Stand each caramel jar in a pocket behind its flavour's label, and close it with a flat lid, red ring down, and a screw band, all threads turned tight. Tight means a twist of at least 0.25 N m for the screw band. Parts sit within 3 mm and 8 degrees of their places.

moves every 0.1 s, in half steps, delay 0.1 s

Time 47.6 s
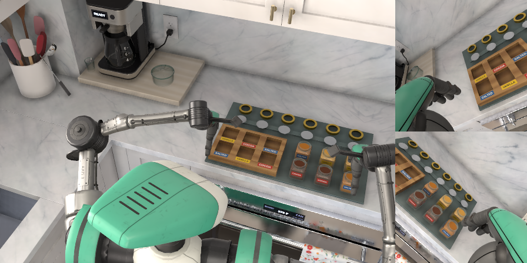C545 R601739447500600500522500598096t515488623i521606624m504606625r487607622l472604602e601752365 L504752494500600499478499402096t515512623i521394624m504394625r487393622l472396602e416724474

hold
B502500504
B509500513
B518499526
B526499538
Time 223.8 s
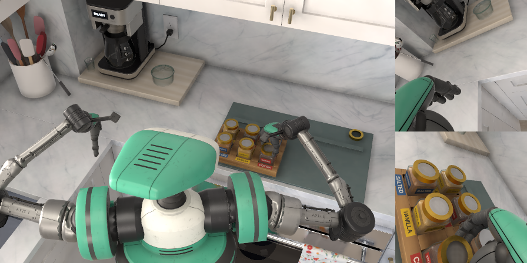C545 R559792523499600500483500598048t514515624i523578625m507577624r490543556l478541551e603769428 L411761505500600499510499401096t515512623i521394624m504394625r487393622l472396602e350744433

R495500498500612500500
R496502500500612500500t505511499i500495500m499496500
R496504500498612501500
R497504499497612499500e489384608
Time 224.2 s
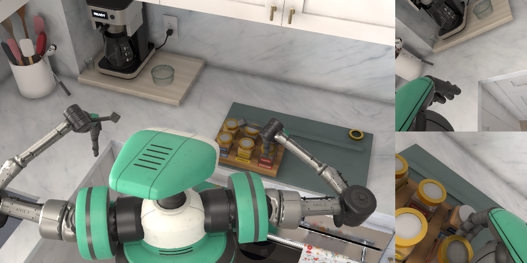C545 R558792523499600501550499586048t514516624i523579625m506578625r490543556l478541551e604761436 L411762505500600499510499401096t515512623i521394624m504394625r487393622l472396602e350744433

R500504500495612498500e470390613
R498504501496612500500
R496504501496612500500t503509499e440398597
R496506501495612498500t503508499e427388583
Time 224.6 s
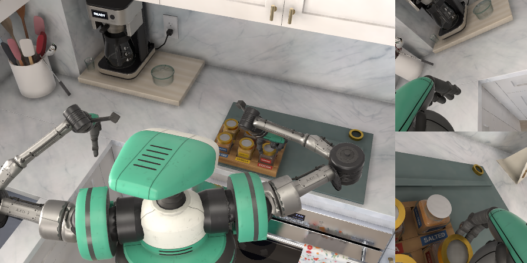C545 R558792523500600502597500525047t515516624i524579626m506578625r490543556l478541551e598740457 L411762505500600499510499401096t515512623i521394624m504394625r487393622l472396602e350744433

R499504503497606497500e425400565
R501502502497570499500t503507499m500496499
Rt502508499e479478513
hold
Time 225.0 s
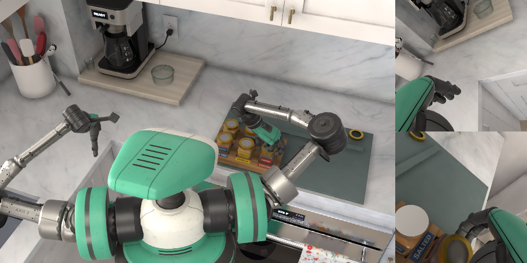C545 R557792523501600501594499466048t516516624i524579626m505578625r490543556l478541551e585722469 L411762505500600499510499401096t515512623i521394624m504394625r487393622l472396602e350744433

hold
R501500502500498500500t502507500i499495500m500497500
R501500502500496500500t501503500i500499500m500499500e496492500
R500500500500496500500t500499500i500501500m500501500e497490497
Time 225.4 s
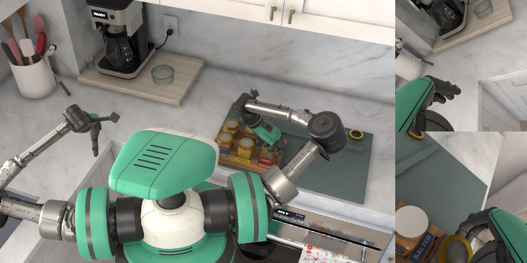C545 R557792523501600501594499466048t516516624i523579626m505578625r490543556l478541551e585721470 L411762505500600499510499401096t515512623i521394624m504394625r487393622l472396602e350744433

R500500500i500502500m500502500
R503498501498498501500t500498500i500502500m500502500
R503496503499494503500t500498500i500502500m500503500
R501496502501478502500t500495500i500504500m500505500r500499501l500499501
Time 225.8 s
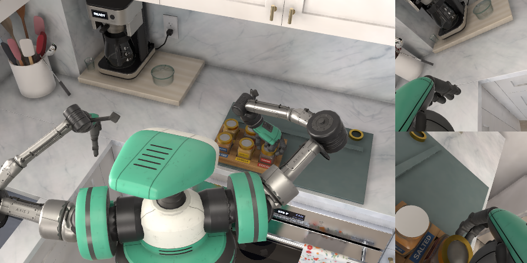C545 R558792523500600500595500468052t516513624i524581626m505580625r490543556l478541551e584720469 L411762505500600499510499401096t515512623i521394624m504394625r487393622l472396602e350744433

R500498500501458502500r500498504l500499504
R500498500500428500500m501503500l500499503
R500498500503404501500r500497504l501498504
R497498499503390501500r500499505l501498503
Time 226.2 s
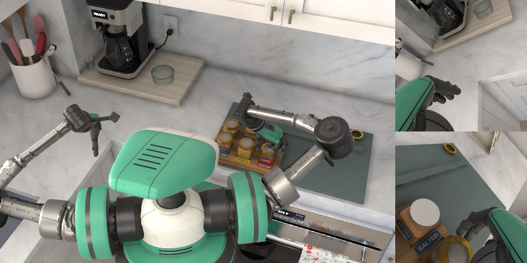C545 R558791524500600499600500507061t516509624i524585626m506584625r490541560l478540555e588721464 L411762505500600499510499401096t515512623i521394624m504394625r487393622l472396602e350744433

R497498499503390501500l501499503
R496498501504400500500t499500500r500501503
R493498505504410500500r500500502l500500501e532690435
R495498504504412499500l500500501e504690440
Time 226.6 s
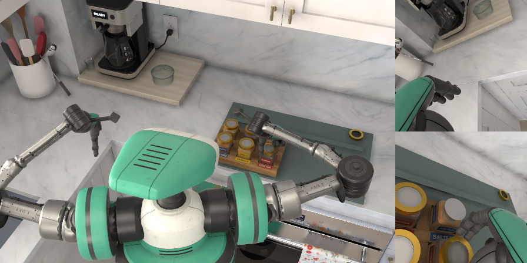C545 R558791524499600500569501573061t515509624i524585626m506585625r490540565l479539558e602743447 L411762505500600499510499400096t515512623i521394624m504394625r487393622l472396602e350744433

R501500502504404499500l500500501
R504498499504394499500
R504500499504390499500
R504500499504390499500
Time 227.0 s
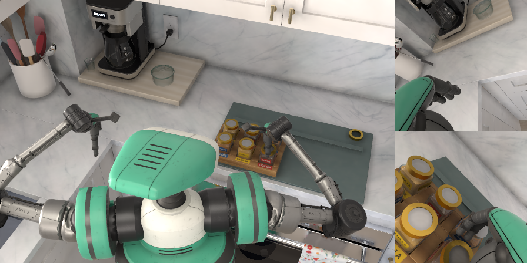C545 R558791524499600499504501600061t515509624i524585626m506585625r490540566l479538559e600776435 L411762505500600499510499401096t515512623i521394624m504394625r487393622l472396602e350744433

R501500502502390499500
R501500502502388499500
R498500501502388499500
R500500500500394500500e523422541
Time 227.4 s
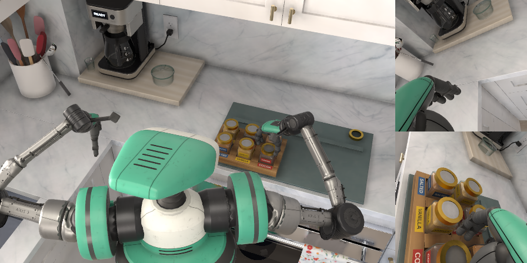C545 R558792524500600500431500572062t515508624i524585626m506585625r490540566l479539559e599780435 L411762505500600499510499401096t515512623i521394624m504394625r487393622l472396602e350744433

R500500500500410500500t500501500e524396538
R499502498500422500500
R503502497500428500500t500502500e506336536
R507500497500426500500e481324555
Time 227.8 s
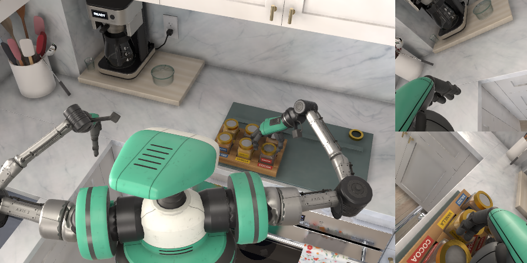C545 R557792524500600500401500516062t515508624i524585626m506585625r490540566l479539559e603760443 L411762505500600499510499401096t515512623i521394624m504394625r487393622l472396602e350744433

R504500499500418500500e462364573
R500500500501406502500
R500502500501396502500t500501500
R500502500500418500500t500505500i500496499m500495500
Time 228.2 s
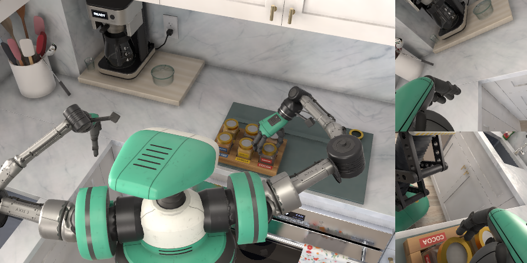C545 R558791524500600500411500455061t515509624i524585626m506585625r490540566l479539559e597732456 L411762505500600499510499400096t515512623i521394624m504394625r487393622l472396602e350744433

R500500500500460500500
R501500497t500505500i500495500m500495500
R501500497t500501500i500500501m500500501
Rt500510499i500496500m500497499r500501499l500501499
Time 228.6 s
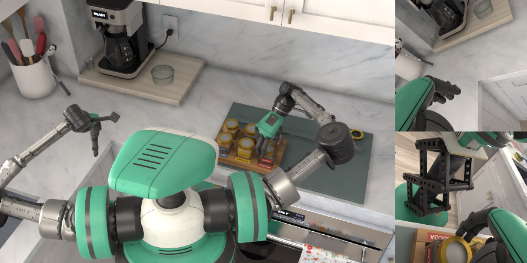C545 R557792524500600500427500432052t515513624i524580625m506580625r490540566l479539559e591728465 L411762505500600499510499401096t515512623i521394624m504394625r487393622l472396602e350744433

Rt501521497i499491499m500492498r500500497l501501498
R498500501500516500500t503530494i499486498m500487497l501501497
R497500499500544500500t502522496i499490499m500491498r500500497
R499500498500572500500t501515498i499491499m500492499r500500497l500500498
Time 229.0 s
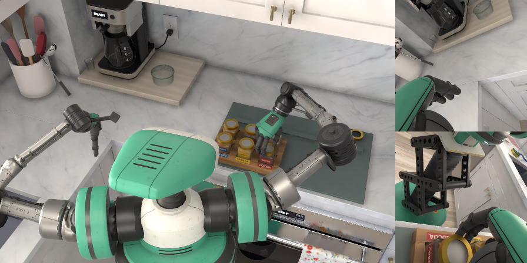C545 R557792524500600500421500438047t515517624i524579625m507578625r490540563l479540556e591728464 L411762506500600499510499401096t515512623i521394624m504394625r487393622l472396602e350744433

R499500498500596500500t501513498i499493499m500494499r500500497l500500498
R497500499498600501500t501512498i500494499m500495499r500500497l500500498
R494498500499588503500t501510499i500495500m500496500r500500497l500501498
R493498503501578502500t502508500i500497500m500497500l500501498e516670444
